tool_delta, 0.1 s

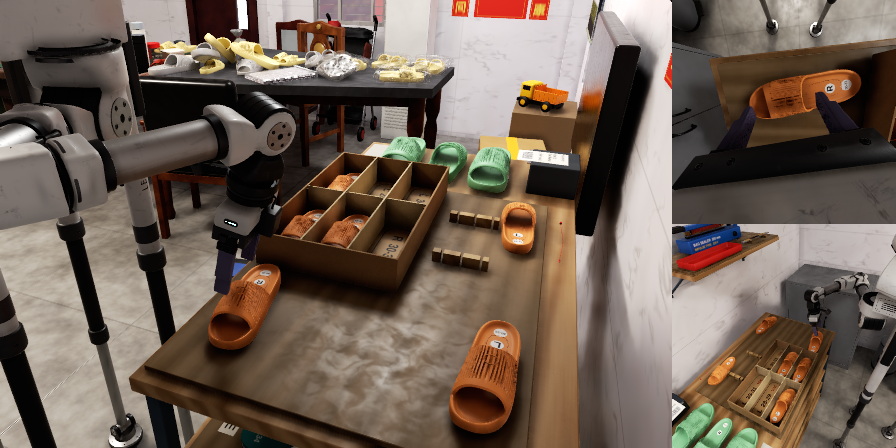R -144 406 648, -24 97 5, 24 1 97, 83. Base. Camera 513, 0 46 89, 100 0 0

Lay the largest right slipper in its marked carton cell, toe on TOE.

R493498533500500500500
